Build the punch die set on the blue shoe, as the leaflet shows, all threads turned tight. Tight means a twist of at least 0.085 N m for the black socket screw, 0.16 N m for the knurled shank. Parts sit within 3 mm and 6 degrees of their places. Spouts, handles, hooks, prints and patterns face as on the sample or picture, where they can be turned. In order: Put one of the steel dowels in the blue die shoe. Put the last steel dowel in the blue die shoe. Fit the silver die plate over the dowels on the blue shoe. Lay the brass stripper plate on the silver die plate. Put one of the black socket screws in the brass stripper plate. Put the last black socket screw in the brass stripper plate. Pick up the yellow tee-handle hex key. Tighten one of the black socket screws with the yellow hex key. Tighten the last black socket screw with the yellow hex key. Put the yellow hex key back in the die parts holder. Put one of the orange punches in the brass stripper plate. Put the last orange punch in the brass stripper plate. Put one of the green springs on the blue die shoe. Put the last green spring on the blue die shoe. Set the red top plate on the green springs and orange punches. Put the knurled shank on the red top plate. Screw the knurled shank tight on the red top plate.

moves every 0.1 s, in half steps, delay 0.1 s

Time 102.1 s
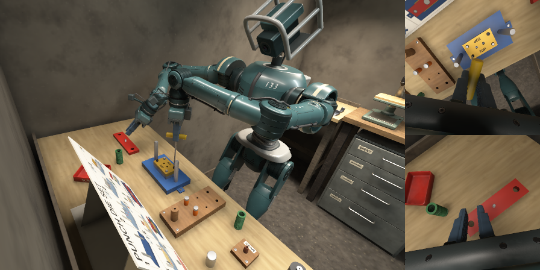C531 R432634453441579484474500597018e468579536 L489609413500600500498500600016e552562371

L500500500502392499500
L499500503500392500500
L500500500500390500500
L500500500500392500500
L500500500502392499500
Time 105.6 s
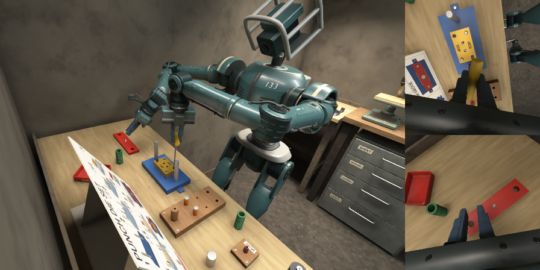C531 R432634453441579484474500597018e468579536 L489612412499600501600501510016e553564371

L497502499499610498500
L498502501500610500500
L500502500498612501500
L500502500498612501500
L500502500500610500500
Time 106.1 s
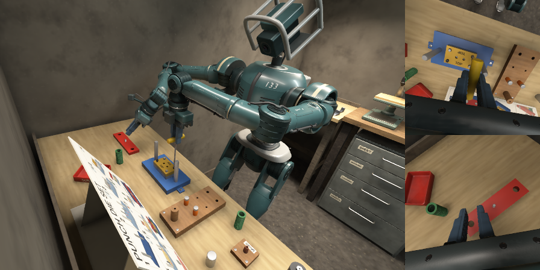C531 R432634453441579484474500597018e468579536 L489612412500600501560501420016e552565371

L498502501500610500500
L501502502498610501500
L501500502498602501500
L500494500499558498500
L500488500499510498500
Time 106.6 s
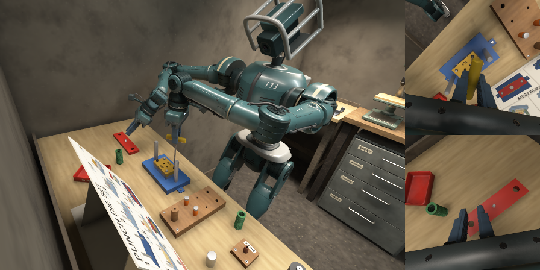C531 R432634453441579484474500597018e468579536 L489612413500600501461501408016e552565371

L500484500500490500500
L501486502500482500500
L500492500500448500500
L500498500500414500500
L499500498500396500500
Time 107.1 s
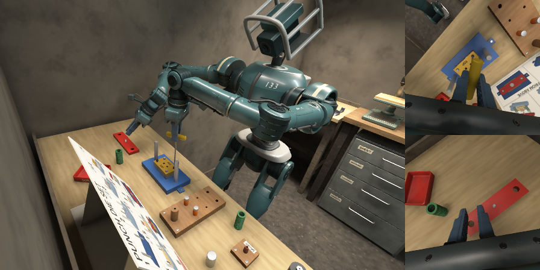C531 R432634453441579484474500597018e468579536 L489609413500600501487501401016e552563371

L499500498502392499500
L500500500502392499500
L502500499500392500500
L502500499500392500500
L500500500500392500500
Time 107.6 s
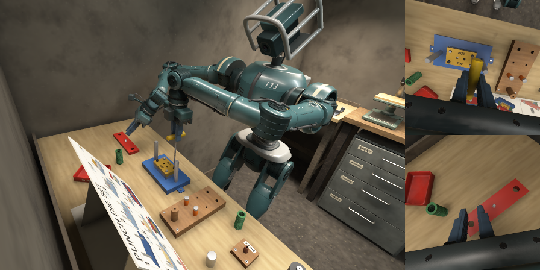C531 R432634453441579484474500597018e468579536 L489609412500600501569501427016e552563371

L500500500500390500500
L501500502500390500500
L501500502501392502500
L500500500503392501500
L502500499502392499500
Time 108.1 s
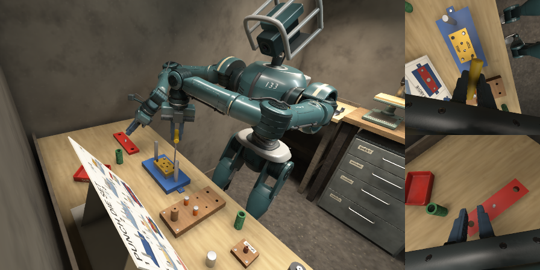C531 R432634453441579484474500597018e468579536 L489609413500600500598500519016e552562371

L502502499500392500500
L501500502500392500500
L500500500500392500500
L500500500502390499500
L498500501502390499500
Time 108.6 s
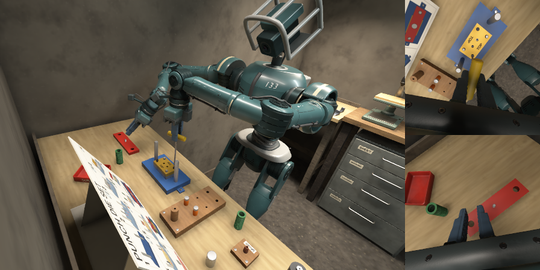C531 R432634453441579484474500597018e468579536 L489609412500600500537500593016e553561371

L498500501500390500500
L501500502500392500500
L501500502500392500500
L500500500500392500500
L498500501502392499500
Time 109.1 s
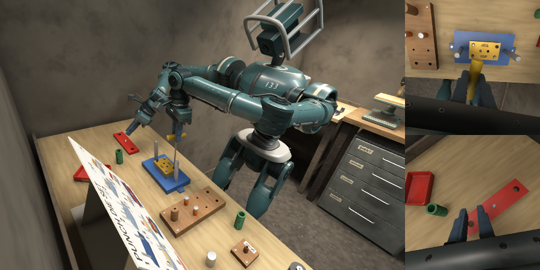C531 R432634453441579484474500597018e468579536 L489609413500600500442500581016e553559371

L498500501502392499500
L500500500500390500500
L500500500500398500500
L500500500500436500500
L500500500500476500500
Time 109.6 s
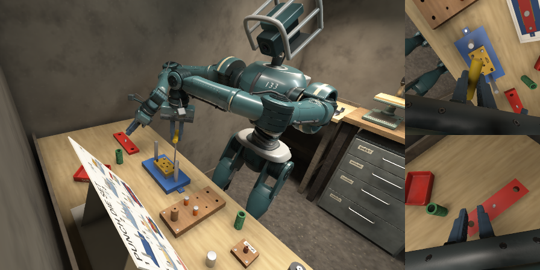C531 R432634453441579484474500597018e468579536 L489610413500600500400500497016e553557372

L500500500
hold
hold
L500502500
L500506500
L500512500
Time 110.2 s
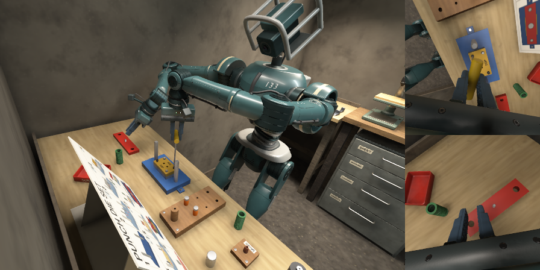C531 R432634453441579484474500597018e468579536 L489610413500600500401500486016e553557372

L500514500
hold
L500502500
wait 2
L500502500500544500500
L500502500500588500500
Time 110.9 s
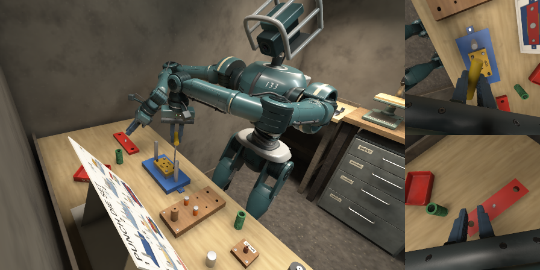C531 R432634453441579484474500597018e468579536 L489612413500600500401500486016e553558372

L500502500499604498500
L500502500499606498500
L502502499500606500500
L502502499500606500500
L502502499500606500500
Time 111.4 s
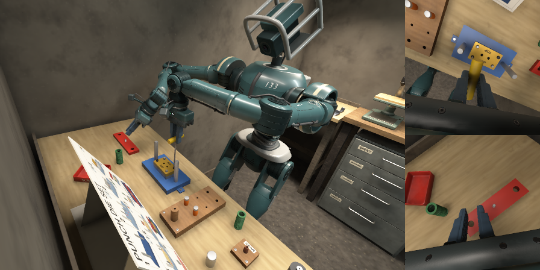C531 R432634453441579484474500597018e468579536 L489612413500600500427500569016e552560372

L502502499498606501500
L502502499498606501500
L499502498499608498500
L499502498499608498500
L499502498499606498500
